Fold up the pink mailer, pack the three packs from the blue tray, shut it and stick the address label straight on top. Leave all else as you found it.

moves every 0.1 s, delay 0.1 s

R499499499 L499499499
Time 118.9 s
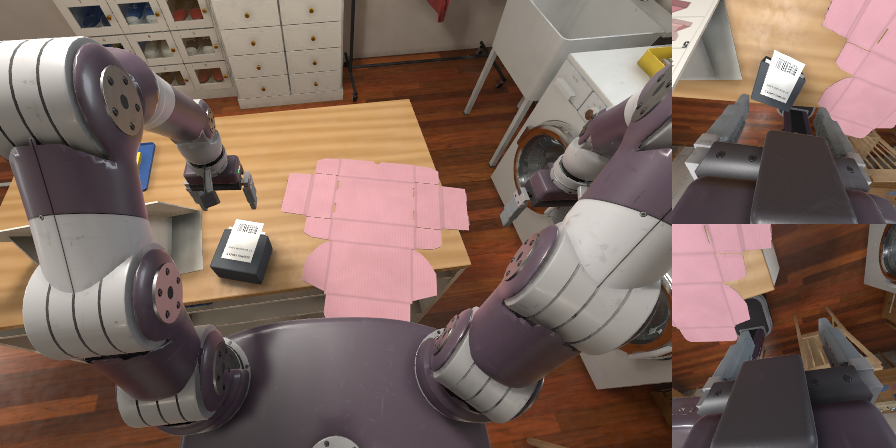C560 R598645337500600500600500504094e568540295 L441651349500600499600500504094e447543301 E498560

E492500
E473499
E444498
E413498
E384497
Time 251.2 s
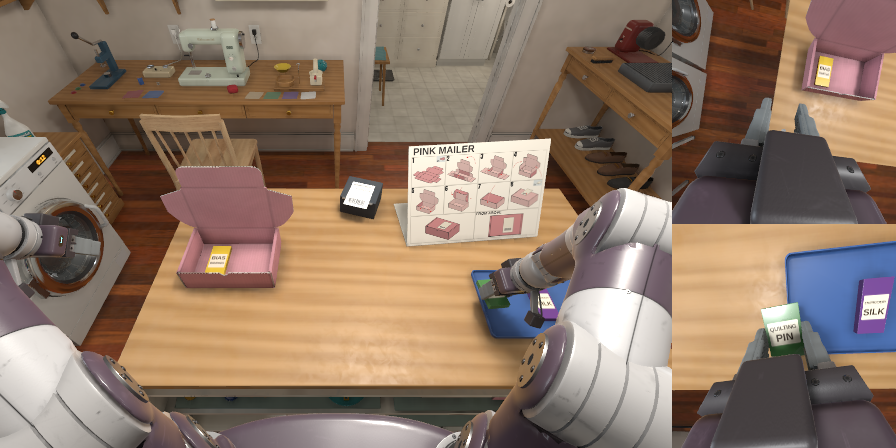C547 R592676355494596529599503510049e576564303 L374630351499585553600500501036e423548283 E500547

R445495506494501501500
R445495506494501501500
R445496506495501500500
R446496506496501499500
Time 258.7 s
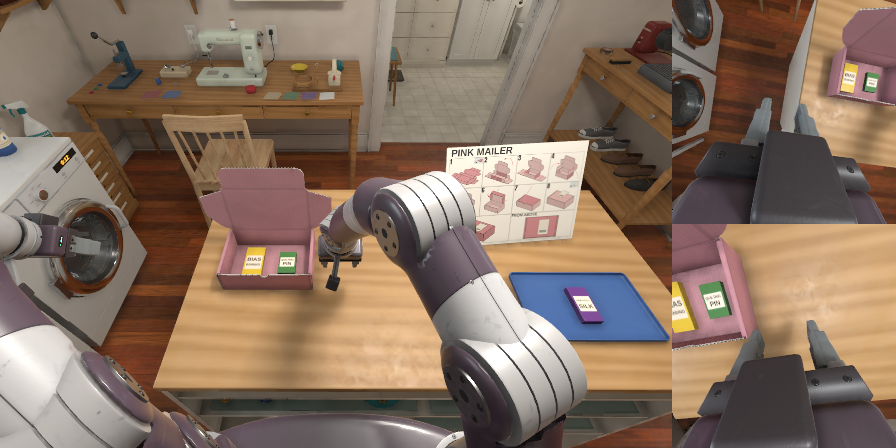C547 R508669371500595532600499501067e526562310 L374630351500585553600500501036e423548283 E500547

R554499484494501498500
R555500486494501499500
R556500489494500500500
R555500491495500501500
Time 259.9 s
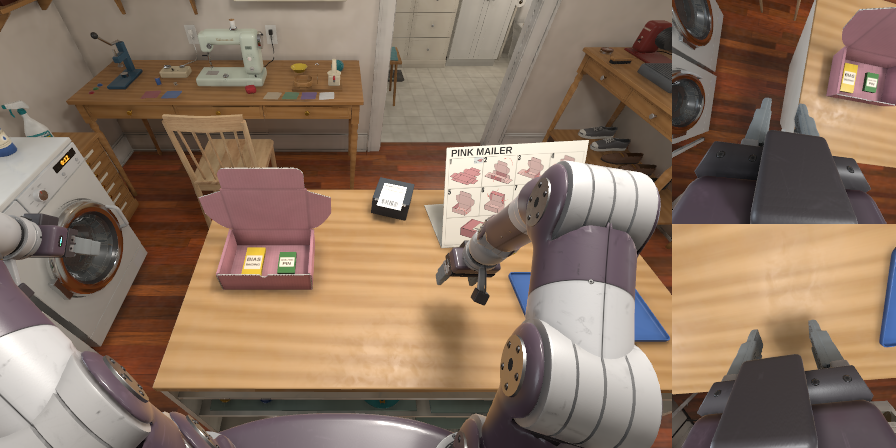C547 R574670360495597524600505500068e562558308 L374630351500585553600500501036e423548283 E500547

R556501492505500498500
R556501492505500497500
R556501493505501497500
R556501493504501497500
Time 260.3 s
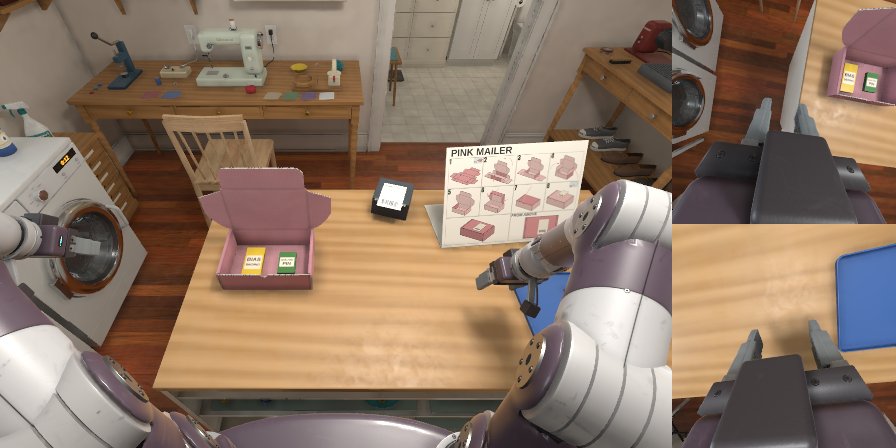C547 R601671357497595532600503500068e577563302 L374630351500585553600500501036e423548283 E500547

R555502492503500497500
R555501492
R555501492
R556501492500501499500
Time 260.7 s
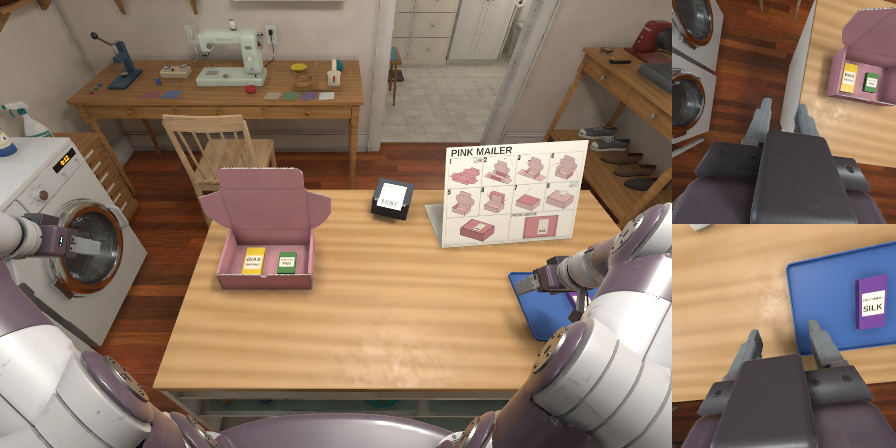C547 R621672355499594534600501501068e586567300 L374630351500585553600500501036e423548283 E500547

R555501492
R555501493
R555501493
R555501492
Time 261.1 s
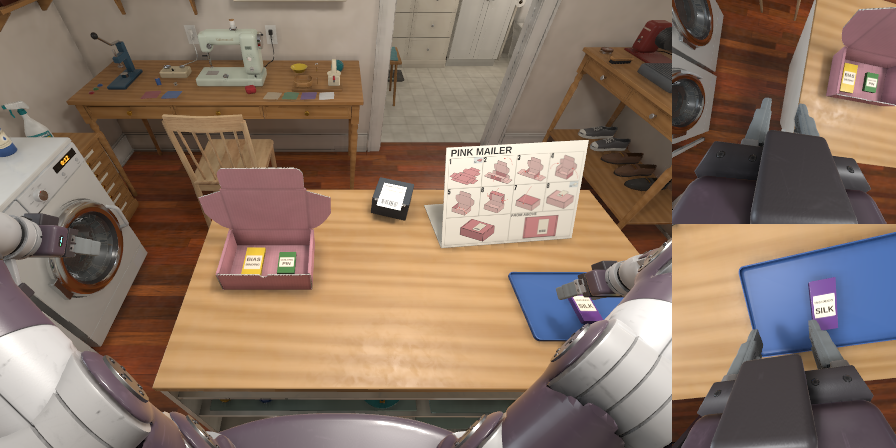C547 R648673352499594534600501500068e602579299 L374630351500585553600500501036e422548283 E500547

R551501493
R532500495
R511499498
R502498499
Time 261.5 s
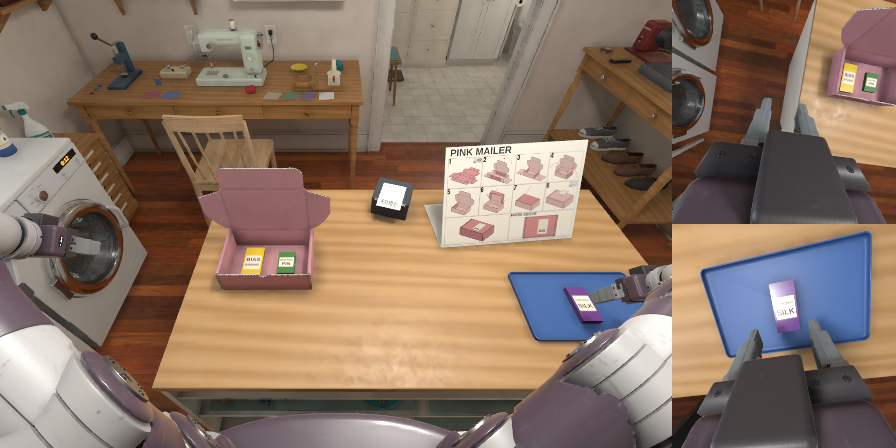C547 R661673350499594534600501500068e609588297 L374629351499585553600500501036e422548283 E500547

R499498499500501499500
hold
R500499499
hold
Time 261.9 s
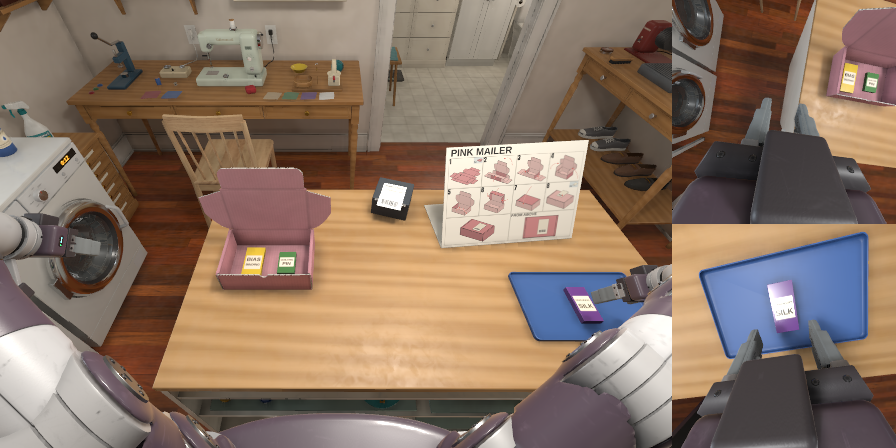C547 R662673350500594534600500499068e609588298 L374630351500585553600500501036e422548283 E500547

hold
R499499499
R498499499
hold
hold
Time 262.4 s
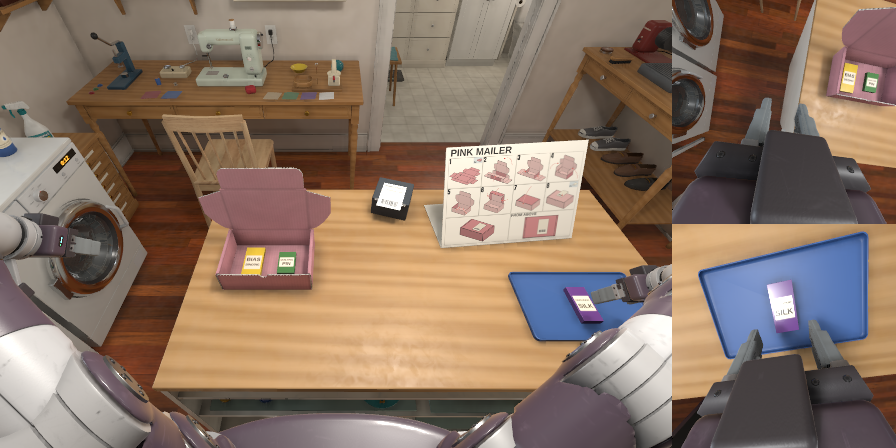C547 R662673350500594534600500499068e609588298 L374630351500585553600500501036e422548283 E500547

hold
R500518506
R500537513500499500500
R499540514
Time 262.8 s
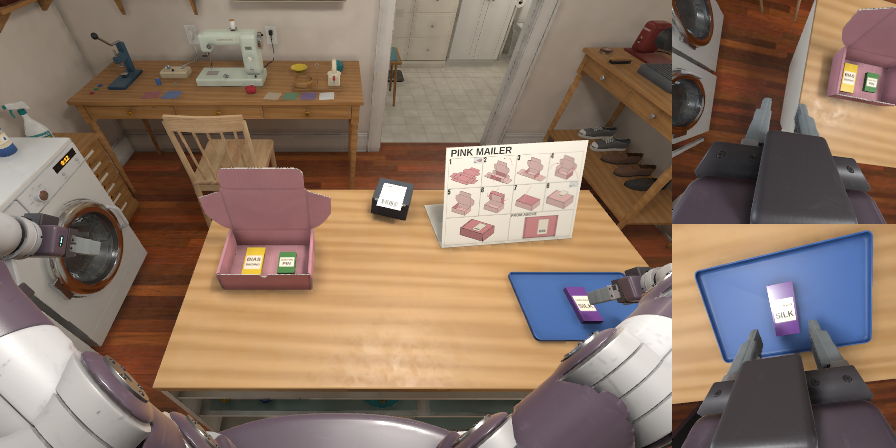C547 R662681353500594534600500500068e611595300 L374630351500585553600500501036e423548283 E500547

R499533512
R500528509
R499524507
R499513505
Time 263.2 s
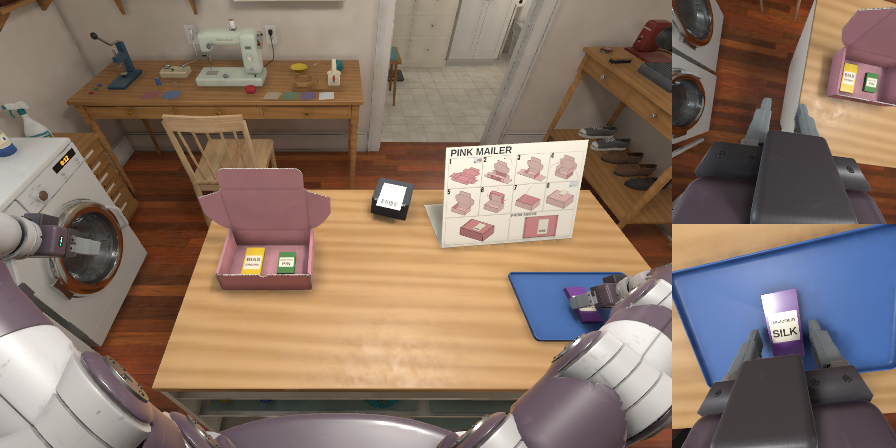C547 R662693357499594534600501500068e611605302 L374630351500585553600500501036e422548283 E500547

R499504502
hold
R499499499500500500460
R499499499500500500460
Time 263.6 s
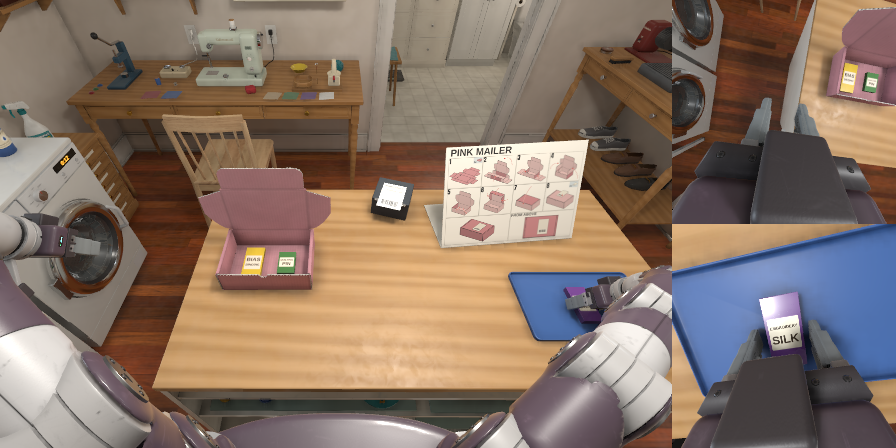C547 R662696358500594534600500500065e611609303 L374630351500585553600500501036e422548283 E500547

R500499499500500500460
R500499499500500500490
R499499499501500500490
R499499499501500500490
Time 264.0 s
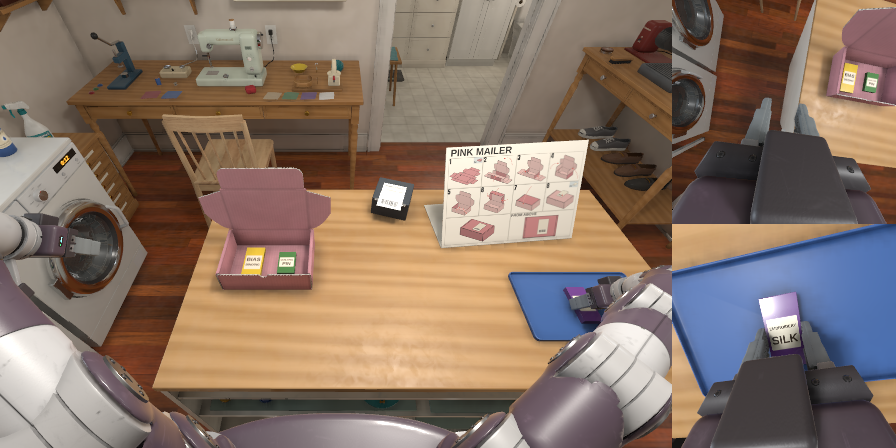C547 R662696358500594534600500500048e611610303 L374630351500585553600500501036e422548283 E500547

hold
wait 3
R499477499
R496456499
R480456500
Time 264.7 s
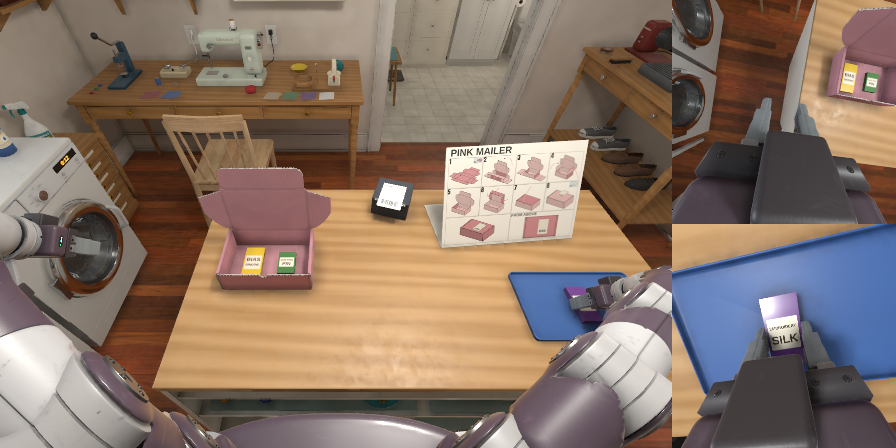C547 R661690358500594535600500500048e610601302 L374629351499585553600500501036e422548283 E500547

R461470501
R450482502
R446490503
R445494503
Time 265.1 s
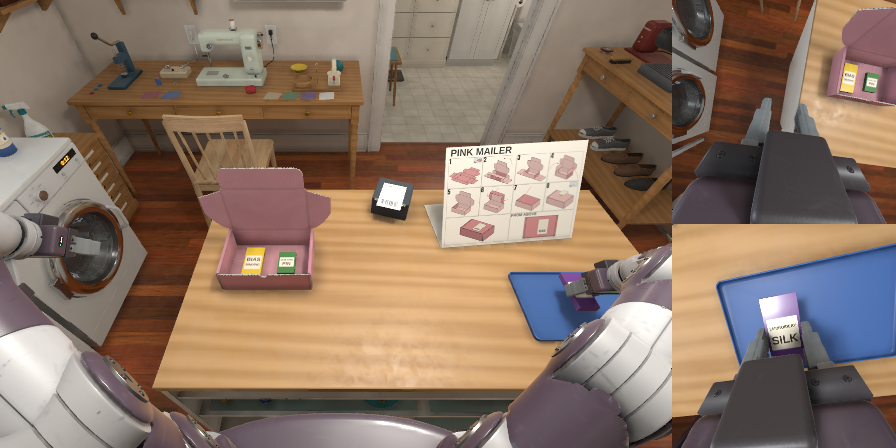C547 R645679359500594535600500500048e600582303 L374630351499585553600500501036e423548283 E500547

R445494502
R445494502
R445494502
R445494503
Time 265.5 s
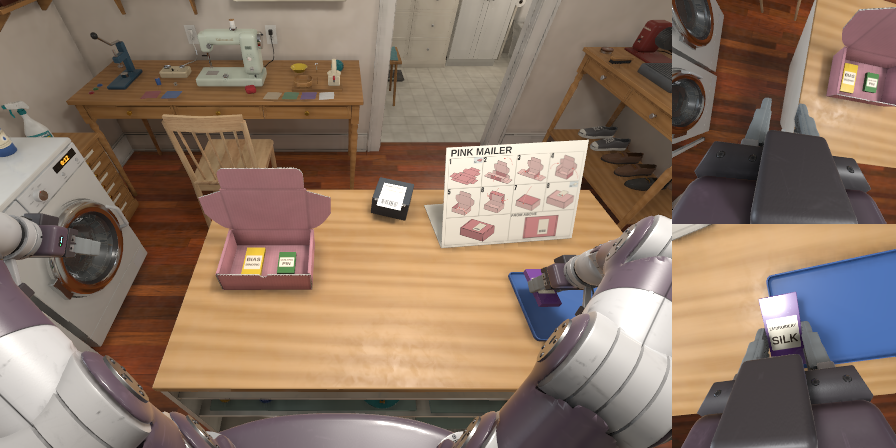C547 R624677360500594535600500500048e590574304 L374630351499585553600500501036e422548283 E500547

R445495503
R445495503498499502500
R446495502496499503500
R446495502495500503500e474485511 Le500501500
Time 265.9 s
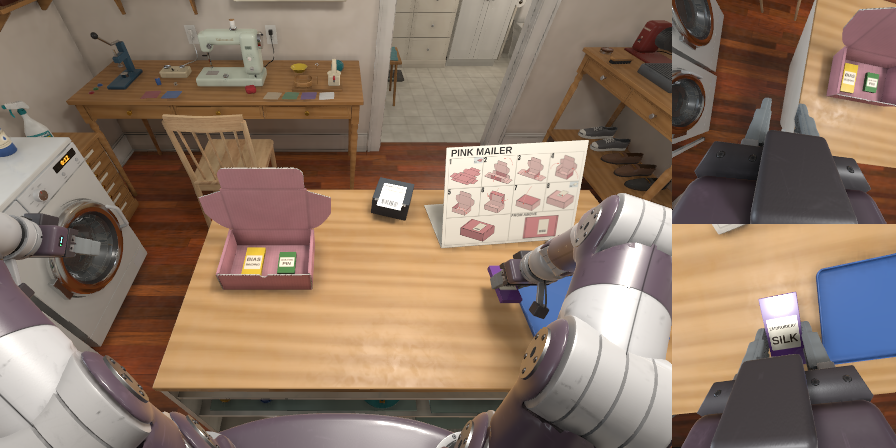C547 R601675361500594533600500500048e577567305 L374630351500585553600500501036e423548283 E500547

R446495503495500502500
R445495502495499502500
R446495502495499501500
R446494503495500500500
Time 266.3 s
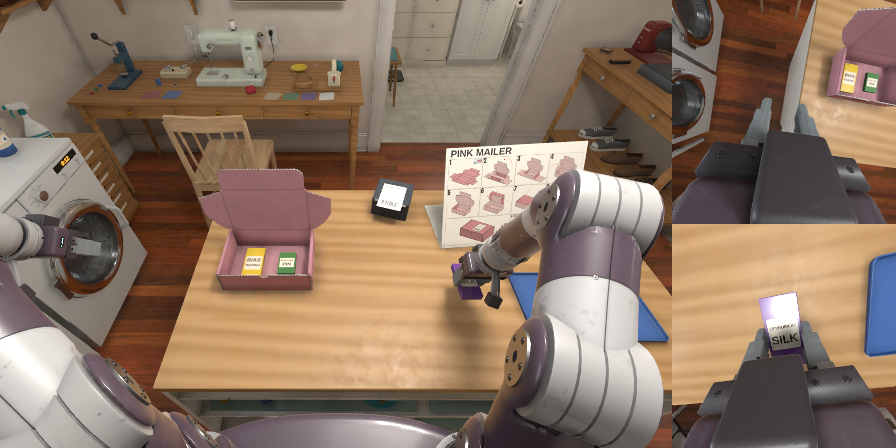C547 R578674362498597526600502500048e565562309 L374630351499585553600500501036e423549283 E500547

R445495503496500499500
R445495503
R446494503500499499500
R447494502501499498500
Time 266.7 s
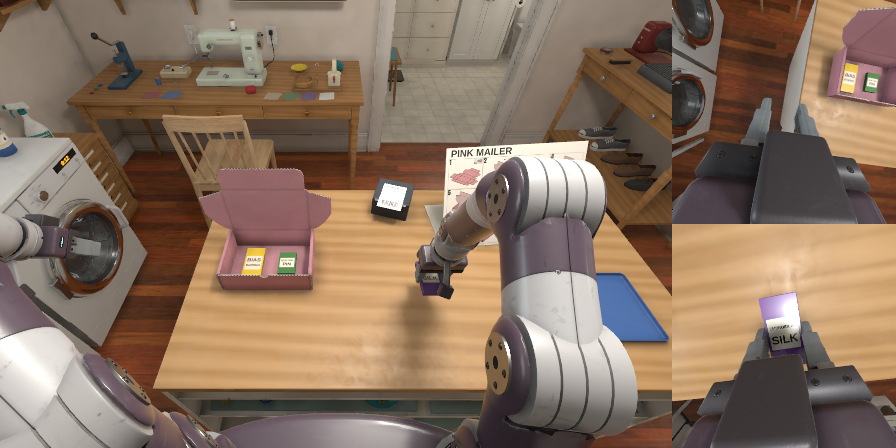C547 R554672364499598521600501500048e552559312 L374630351500585553600500501036e423549283 E500547

R446495503503500498500
R446495504505500500500
R445495505505500501500
R446496507505500501500
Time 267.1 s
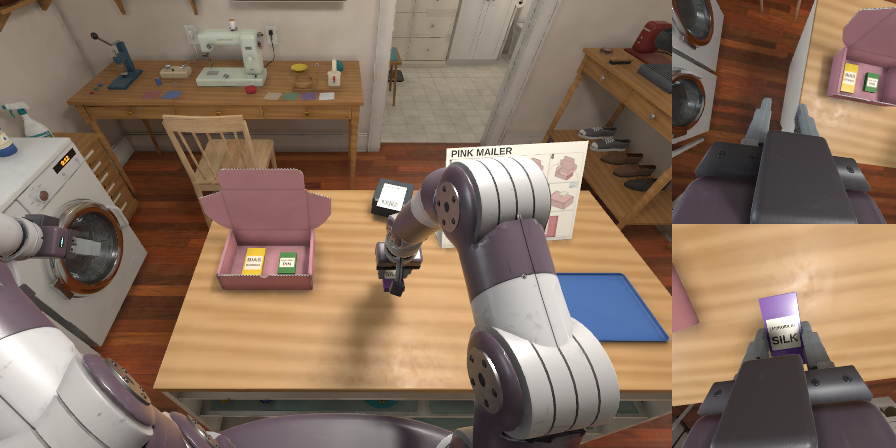C547 R528670366502597525600498500048e535559310 L374630351500585553600500501036e423549283 E500547

R447497511506499501500
R449498515506499502500
R449498518505500503500
R451499520504500502500
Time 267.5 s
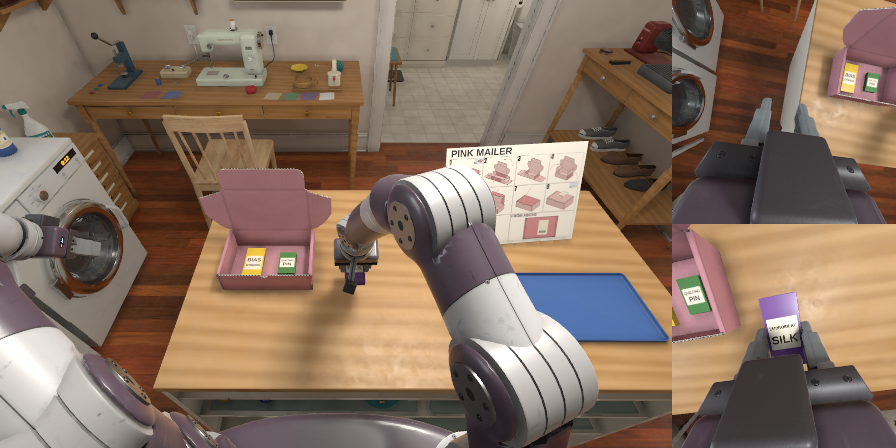C547 R508670371502595531600498501048e526562310 L374630351500585553600500501036e423549283 E500547

R451500522
R451500524
R452500524
R452499523
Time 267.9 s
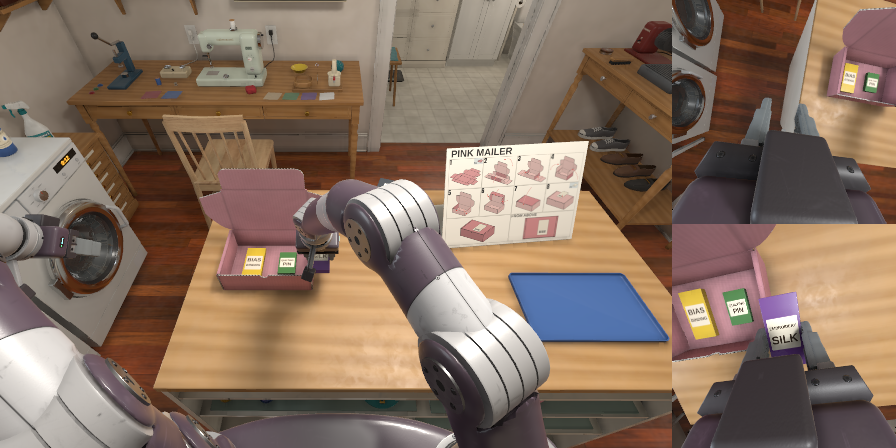C547 R487670380501594534600499500048e514571314 L374630351500585553600500501036e423549283 E500547

R455499521
R472499513
hold
hold
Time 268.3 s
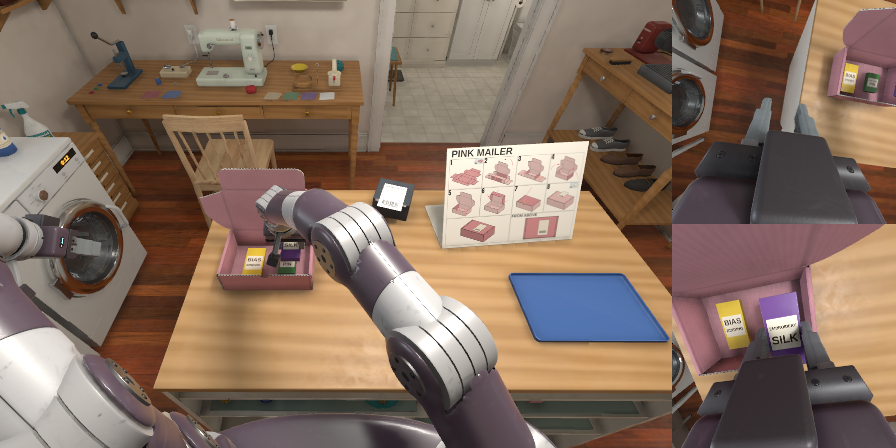C547 R469671388501594534600499501048e506584318 L375630351500585553600500501036e424549282 E500547

R502498499500500501500
hold
hold
hold
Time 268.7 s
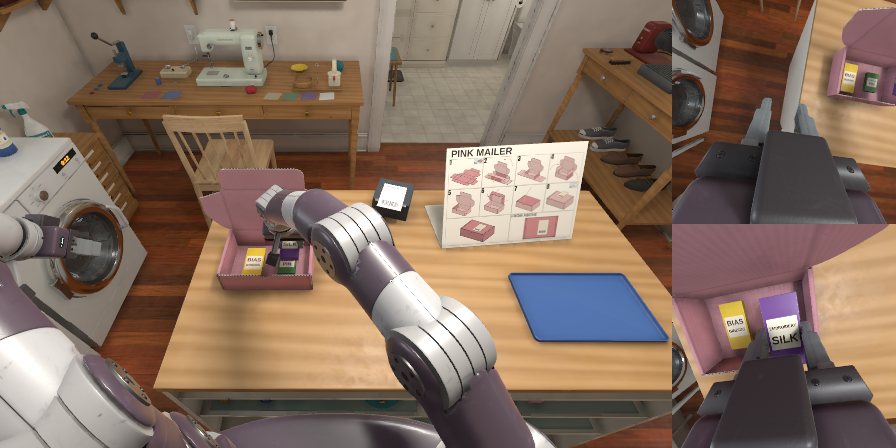C547 R469670389500594534600500501048e505584319 L374630351500585553600500501036e423549283 E500547

hold
hold
R502498499
hold
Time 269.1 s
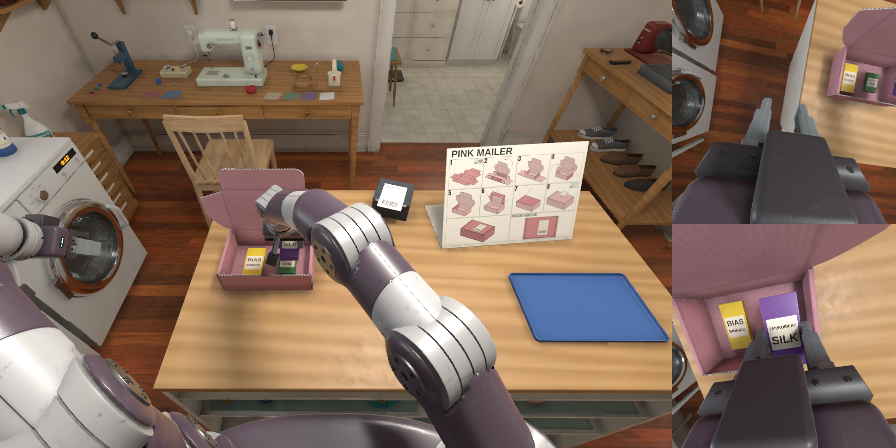C547 R469670389500594534600500501048e505584319 L375630351500585553600500501036e424549283 E500547

hold
hold
B500504500
B500515500
B500529499
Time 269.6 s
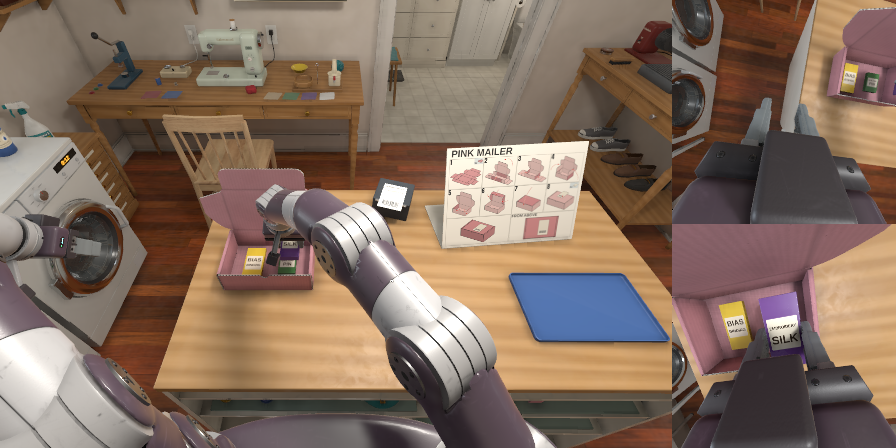C547 R469670389499594534600500501048e503584319 L374630351499585553600500501036e421549283 E500547

B500541499
B500548499
B500547499
B500540499
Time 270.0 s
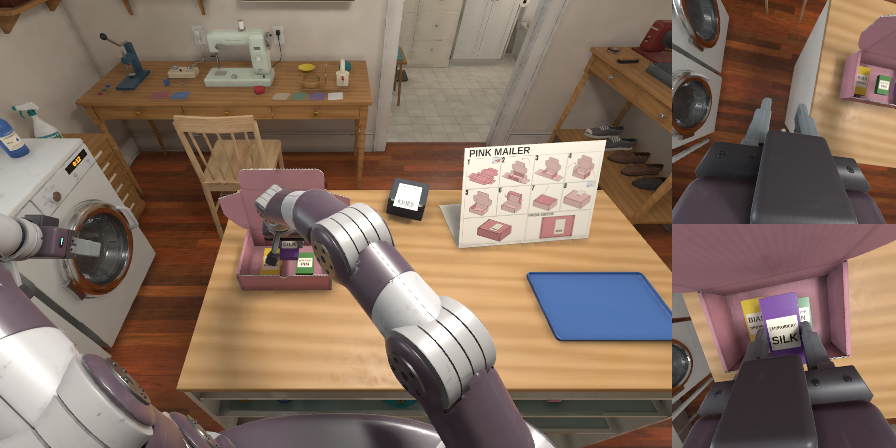C547 R469670389500594534600500501048e503584319 L374631351500585553600500501036e421549283 E500547

B500528500
B500513500
hold
hold
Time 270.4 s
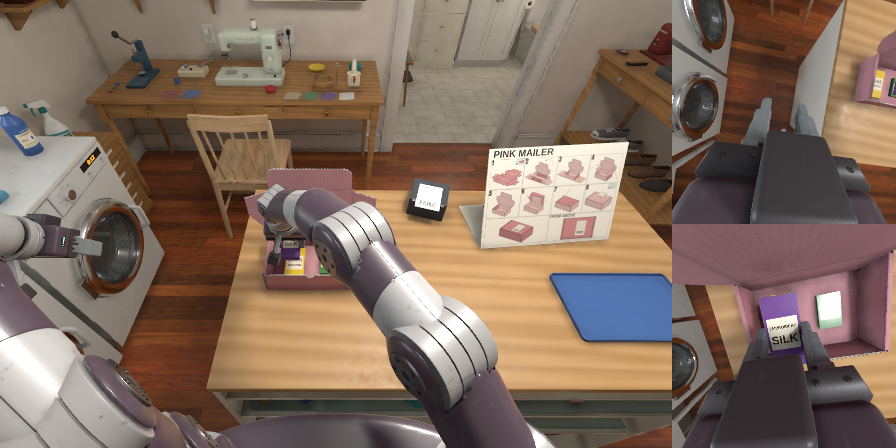C547 R471670389500594534600500501048e508583319 L376631351500585553600500501036e427548282 E500547

hold
hold
hold
hold
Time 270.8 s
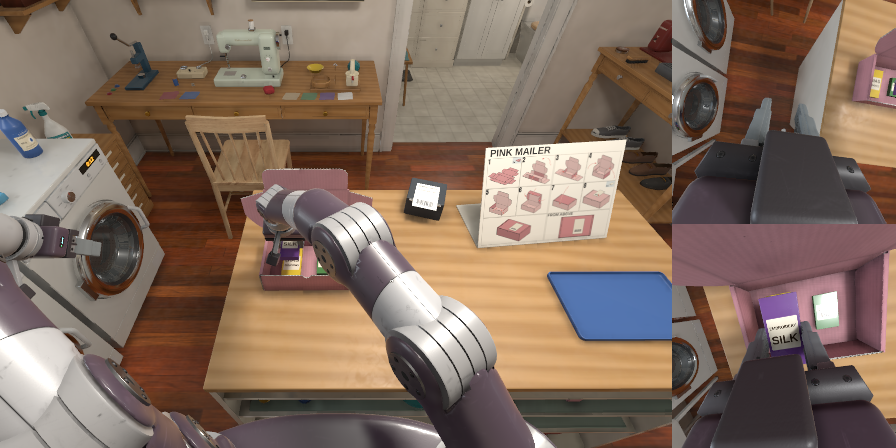C547 R469670389500594534600500501048e505584319 L374630351500585553600500501036e423549283 E500547

hold
hold
hold
R500517501 Le500505500
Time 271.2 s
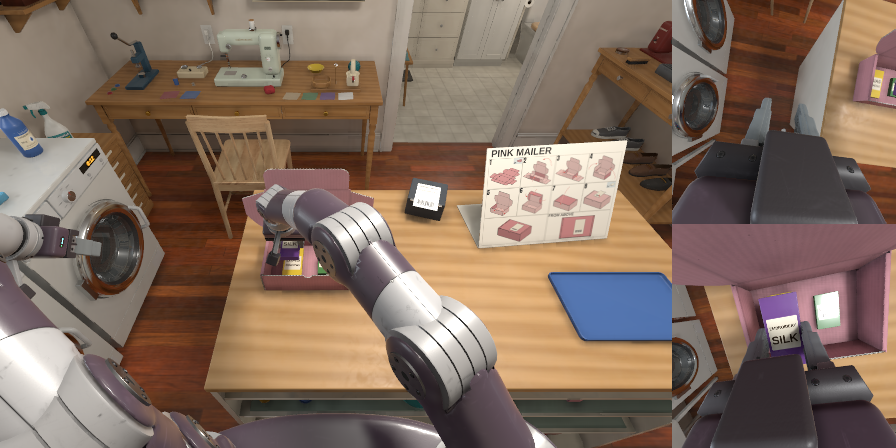C547 R469670389500594534600500501048e505584319 L375630351500585553600500501036e423549283 E500547

R499536504
R500543505
R500538504
R501531502
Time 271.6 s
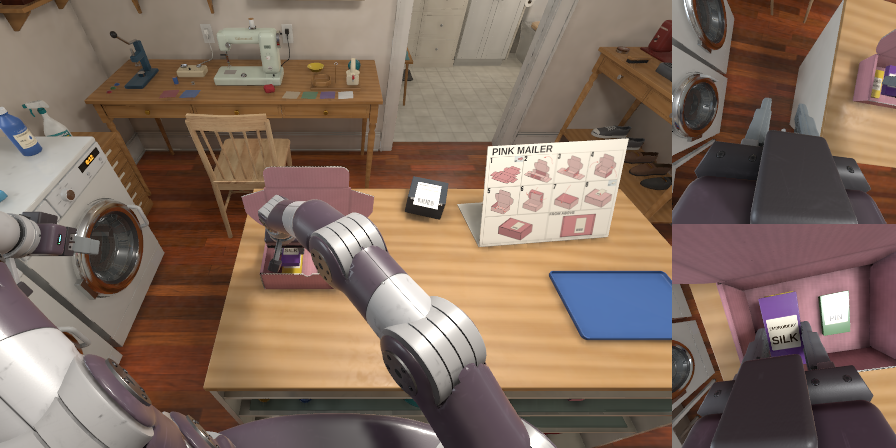C547 R469684391500594533600500501048e504596322 L375629351500585553600500501036e424548282 E500547

R501520501
R501510500
R501502499500500500514
R501499499
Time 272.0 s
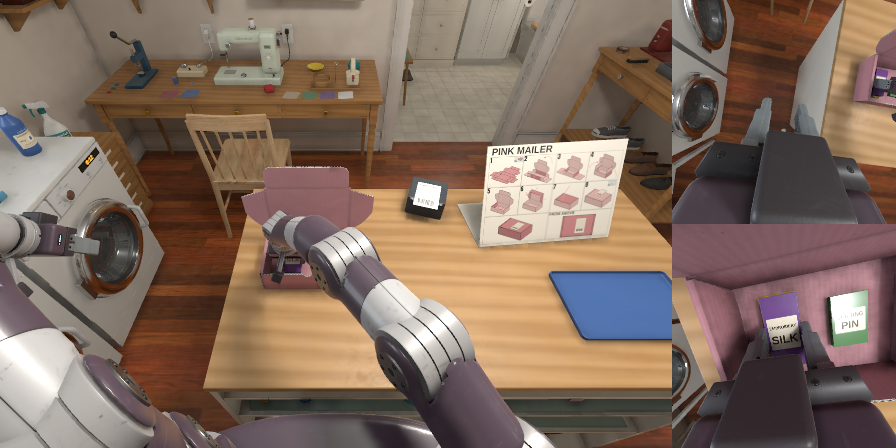C547 R469692391500594534600500501048e503601323 L375629351500585553600500501036e424548282 E500547

hold
hold
hold
hold
R501477497 L516506512501502498464
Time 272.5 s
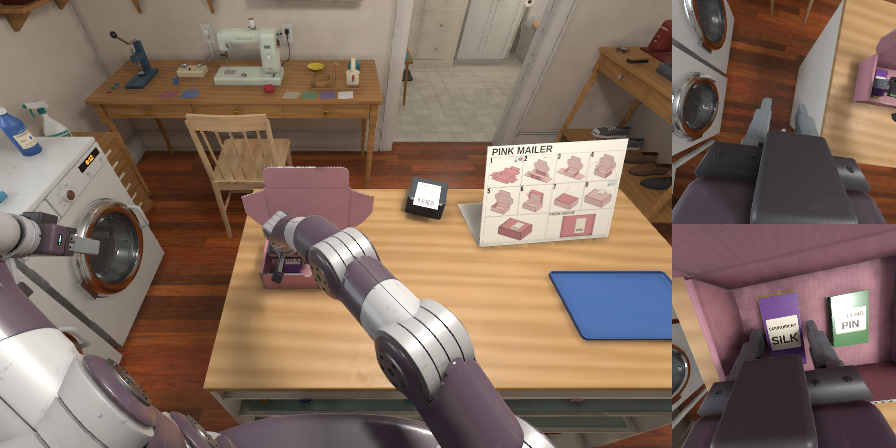C547 R469692391500594534600500501062e503601323 L375629351500585553600500501036e424548282 E500547

R501456494501500500460 L532513526502504495500
R504447495501500500460 L538515531503504494500
R508449497501500500460 L538515530503504494500
R514450503502500500472 L538515530503505494500
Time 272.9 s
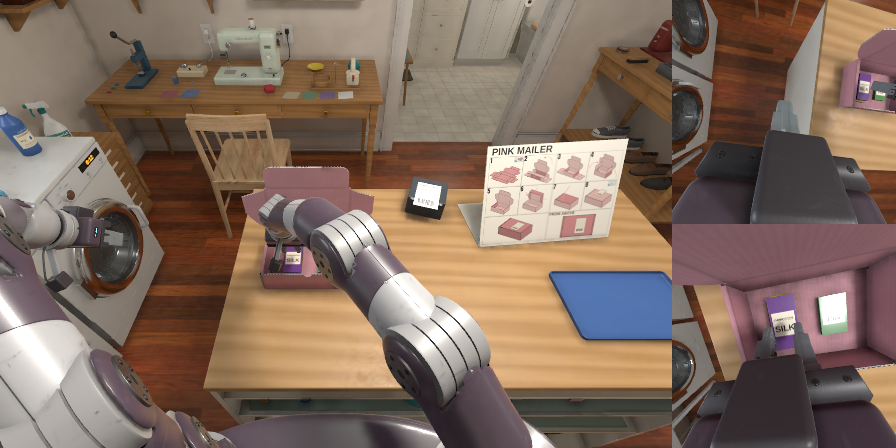C547 R470674390500594535600500501022e505589320 L387635362508583555600493496000e425550287 E500547

R521453508504500500500 L538516530503505493500
R524454511506500500500 L538515531503504493500
R525455512506500499500 L538515531503504494500
R525455511506500499500 L538516530503505494500
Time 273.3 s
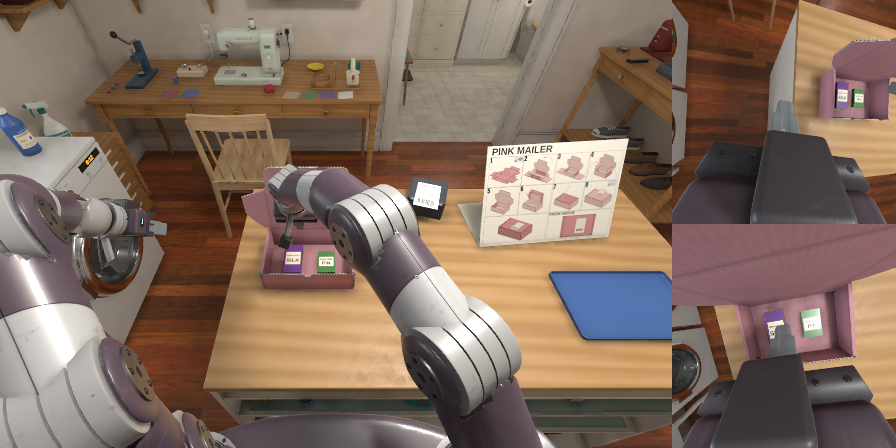C547 R478654394499591542600501501000e511574316 L402642376519580556598484489000e425555295 E500547

R526455512506500500500 L537515530503505493500
R525455512506500500500 L537514530504504493500
R525455512506501499500 L537514532504504494500
R525455511506501499500 L532512535503505494500
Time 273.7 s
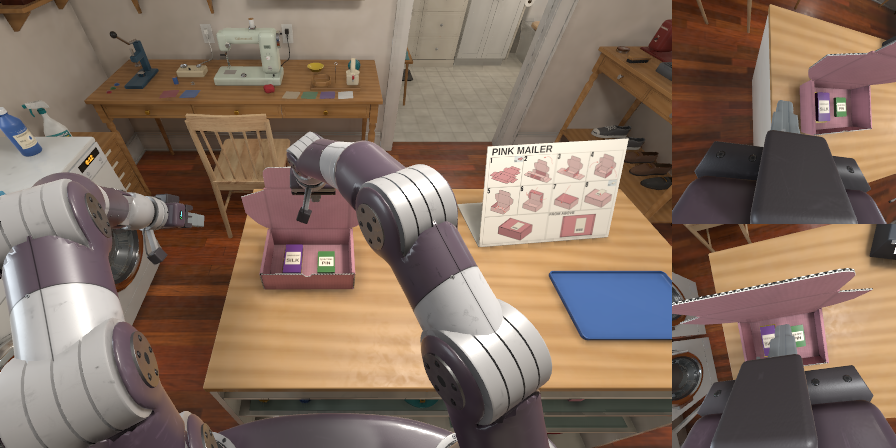C547 R490633400499586551600500501000e520562312 L419650391532575558595475481000e428565308 E500547

R524459513505500500500 L527509538503505493500
R519476520502500500500 L519504541503504494500
R513494526498500500500 L512501540503503495500
R507509518 L506500526503502496500
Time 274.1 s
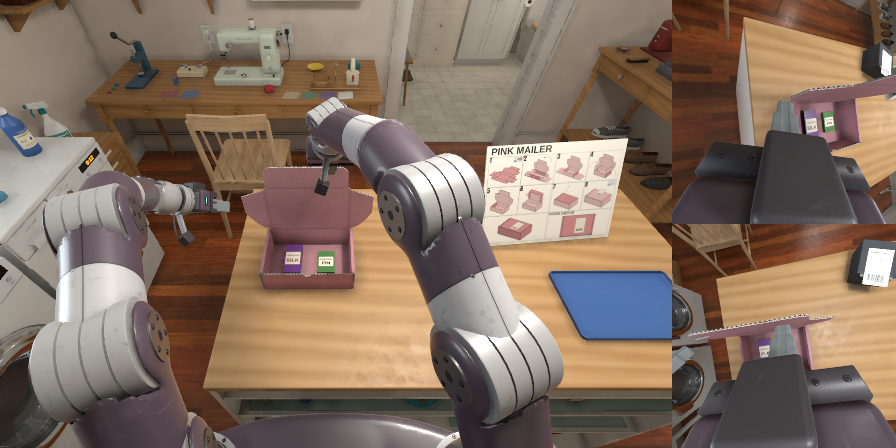C547 R497622409499584553600500501000e524562315 L427653409542570558591468474000e427577320 E500547

R502515506 L502499509502501498500
R501509498
hold
hold
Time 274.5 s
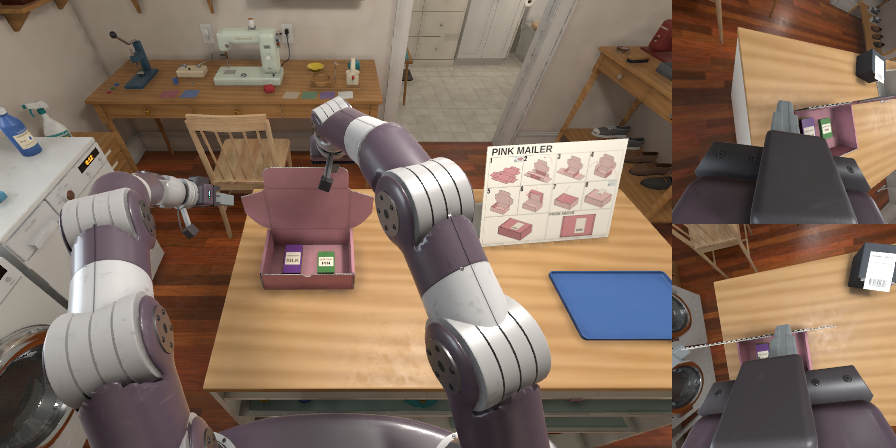C547 R498624411499584554600500501000e524564317 L428653411543569558590466472000e427579322 E500547

hold
R501507500
hold
L502498499
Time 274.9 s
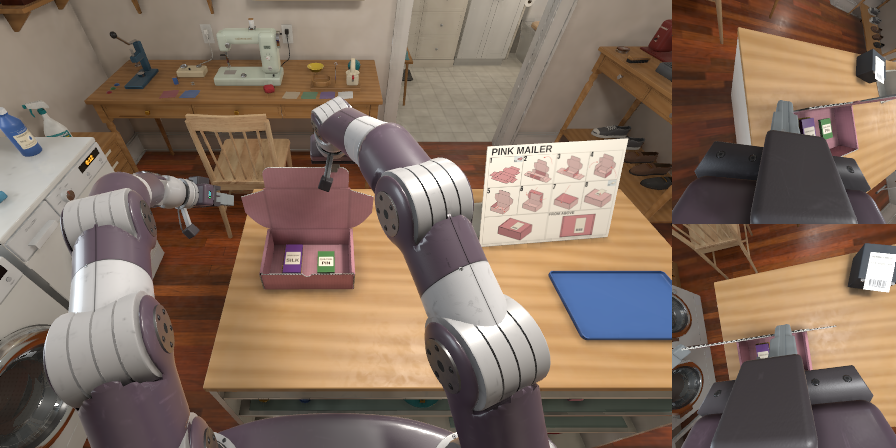C547 R498624411499584554600500501000e524564317 L428653411543569558590466473000e427580322 E500547

L502498500
hold
hold
hold
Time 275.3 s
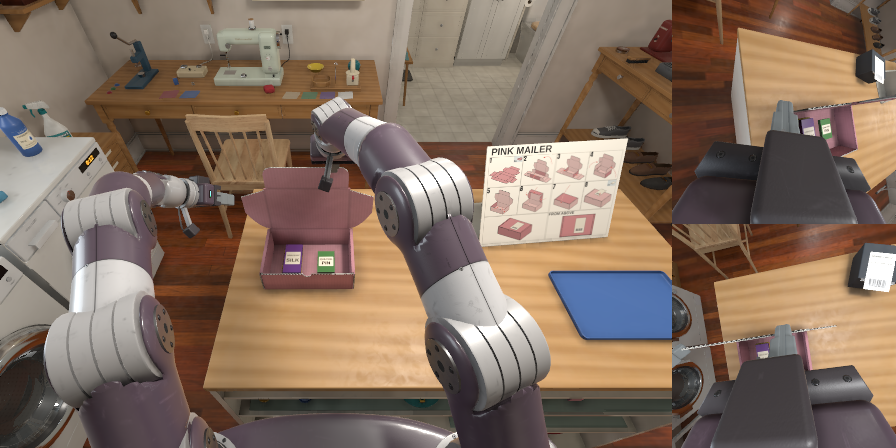C547 R498624411499584554600500501000e524564317 L428653412543569558590466473000e427580322 E500547

R501507495
R501507491498501500500
R501508484496501500500
R501508478495500500500
R501510476494500500500
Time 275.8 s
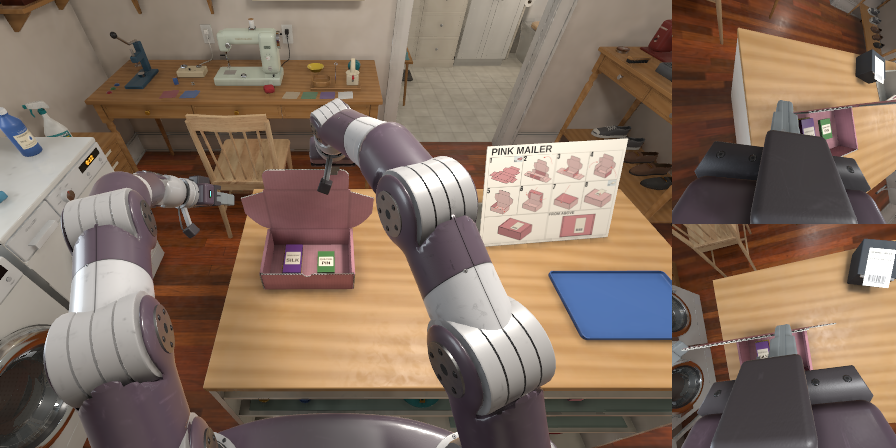C547 R498624408499585553600500500000e524562315 L428653412543569558590466473000e427580322 E500547

R501511478494500499500
R500513482495500499500
R500516485 L501499500
R500519484
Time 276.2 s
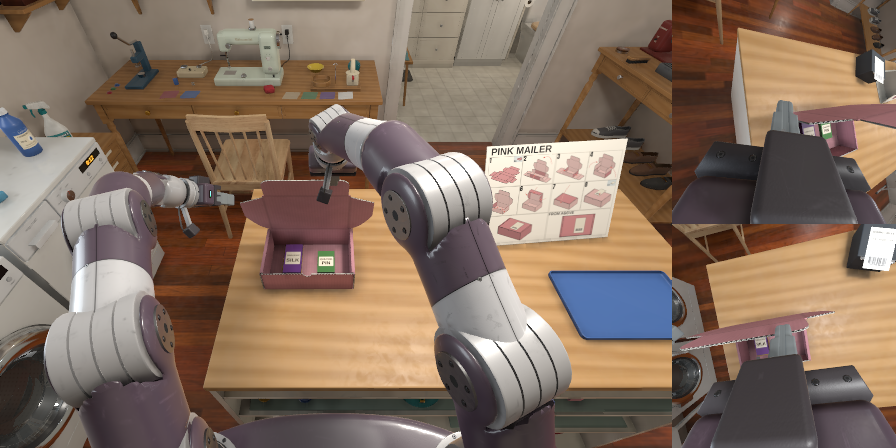C547 R498626400500587549600500501000e525558311 L428653412543569558590466473000e427580322 E500547

R500523482
R500529483
R500531487
R500532491
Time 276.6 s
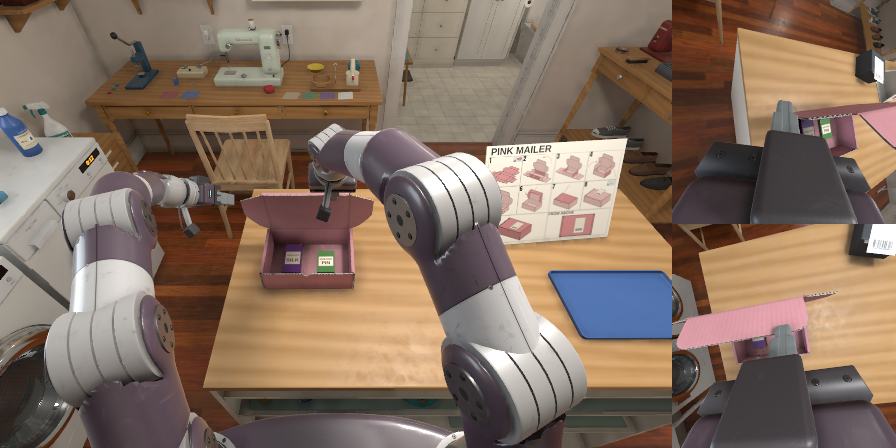C547 R498634392500588548600500500000e525556307 L428653412543569558590466473000e427580322 E500547

R501532495
R501530501
R501527507
R501522514
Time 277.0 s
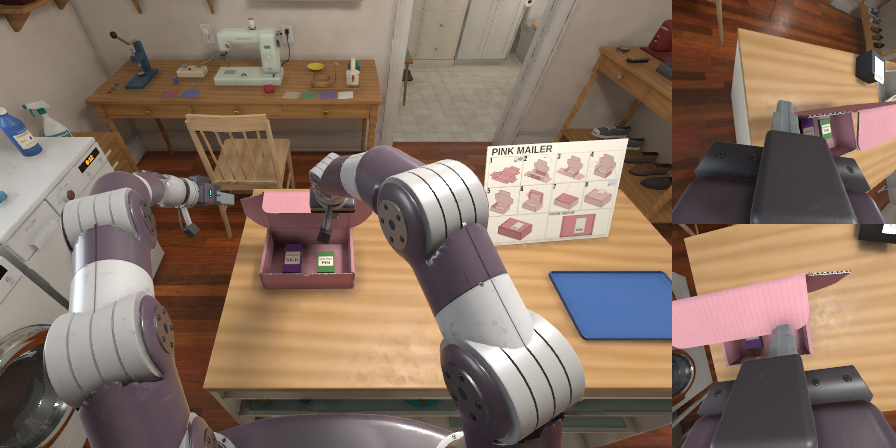C547 R498647392500588547600500500000e523562311 L428653412543569558590466473000e427579322 E500547

R501517514500499501500
R501509491496498503500
R504502467493498505500 L502499499
R515498467493497507500
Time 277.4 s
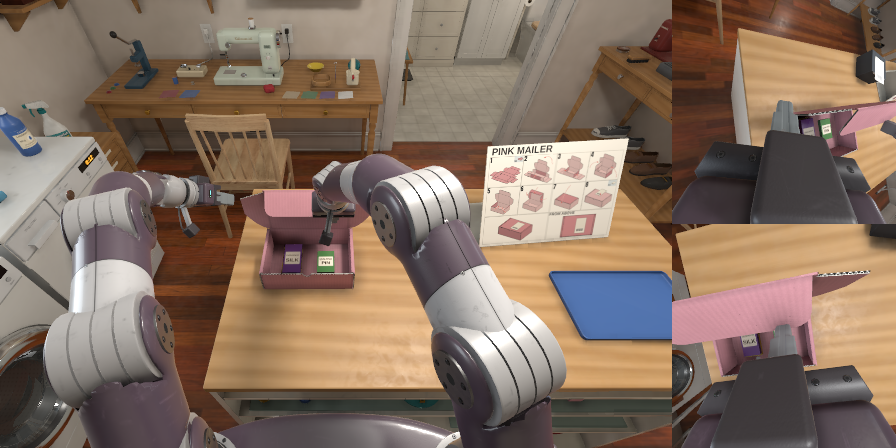C547 R498653391497590543600503502000e524562311 L428653411543569558590466473000e427579321 E500547

R528498481495496509500 L503498497
R538499497498496510500
R543499509500496510500 L503500500
R545499514500495510500
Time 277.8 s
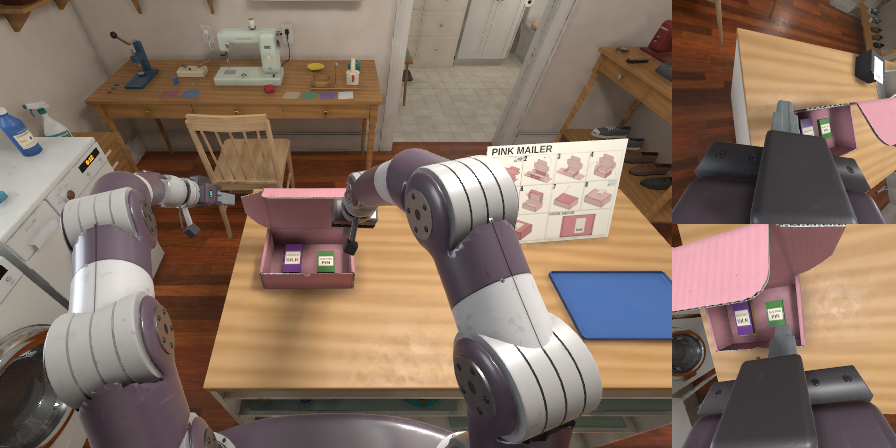C547 R508652386485591539599514506000e533558310 L429653412543569558590466473000e427579322 E500547

R543499514501495509500 L502499499
R538499518504495509500
R530499522506496509500 L502498498
R517499526510496508500 L502499499
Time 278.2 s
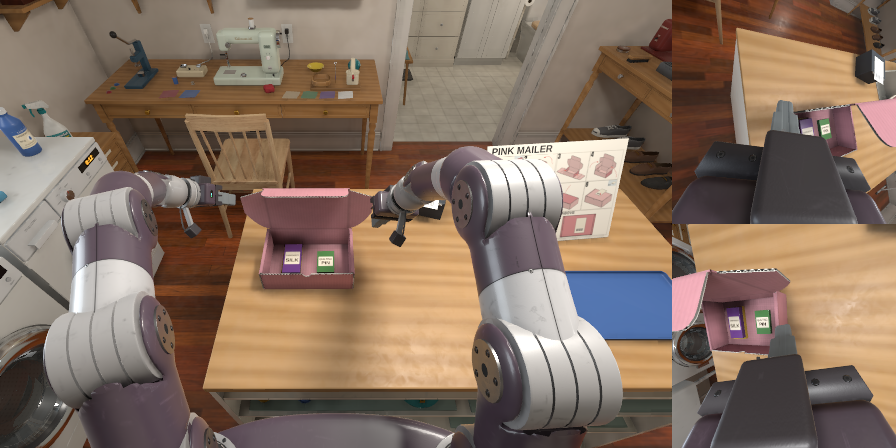C547 R526653393469587539595528514000e546561314 L429653411543569558590466473000e427579321 E500547

R506499530515496506500 L502500499
R500499532517497505500
R497498530516498504500 L501499498
R497499518510499503500
